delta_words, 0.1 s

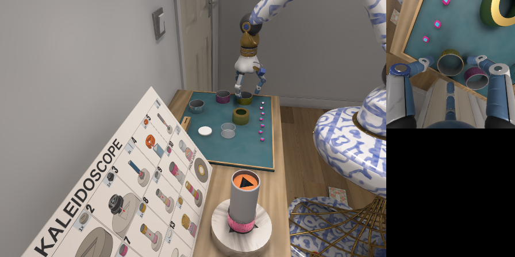R 180 486 869, -1 100 0, -99 -1 12, 73, tips 0 -45 147, 39 22 146, -38 22 146. Base. Camera 1364, -3 61 79, 100 5 0

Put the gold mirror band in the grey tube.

R down 12 near 1t500500500i500500500m500500500 B500500500
